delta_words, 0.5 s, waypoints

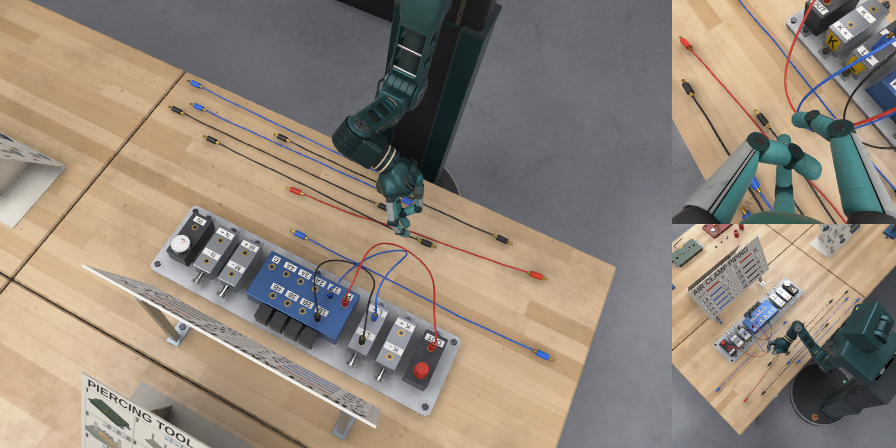R 189 1134 557, 29 80 -53, -94 33 -2, 30, tips 0 30 106, 17 10 153, -18 10 152. Base. Camera 1233, 2 90 44, 100 -2 0

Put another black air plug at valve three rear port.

R right 28 down 52 away 13 tipaway 21 cw 12 tipright 27 open 1i500500500m500500500 B500500500
